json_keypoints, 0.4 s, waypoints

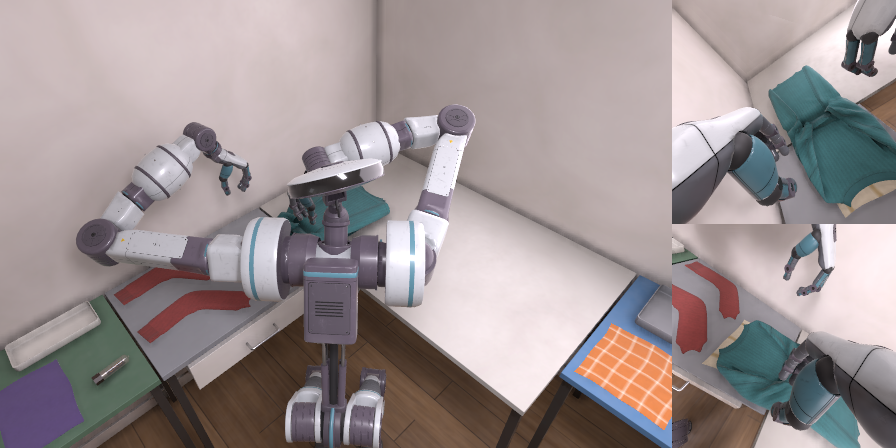R 391 135 262, -14 -16 -98, 66 72 -21, 40, tips 22 27 153, 30 88 155, 6 88 154. L 513 416 288, -14 14 -98, -73 66 20, 40, tips 21 -28 153, 30 -88 155, 6 -88 155. Base. Camera -788 -133 1292, 74 10 -66, 9 -99 -5
{"right": {"points": [407.3, 154.2, 379.5, 371.2, 113.5, 268.4, 410.8, 157.1, 255.8], "thumb": [21.6, 27.3, 153.0], "index": [29.9, 87.8, 154.8], "middle": [5.6, 88.2, 154.4]}, "left": {"points": [530.2, 399.5, 405.8, 490.9, 435.9, 294.3, 534.8, 396.4, 282.2], "thumb": [21.3, -27.6, 153.1], "index": [30.1, -88.1, 154.6], "middle": [5.7, -88.5, 154.6]}, "base": [0.0, 0.0, 0.000]}

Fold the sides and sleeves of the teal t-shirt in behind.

{"right": {"points": [407.2, 154.3, 379.5, 371.0, 113.4, 268.4, 410.8, 157.3, 255.8], "thumb": [21.6, 27.4, 153.0], "index": [29.9, 88.7, 154.9], "middle": [5.7, 87.6, 154.4]}, "left": {"points": [554.6, 369.5, 404.9, 504.8, 415.4, 296.3, 569.7, 356.9, 278.4], "thumb": [21.2, -12.1, 153.1], "index": [30.1, -103.9, 154.7], "middle": [5.6, -104.0, 154.7]}}
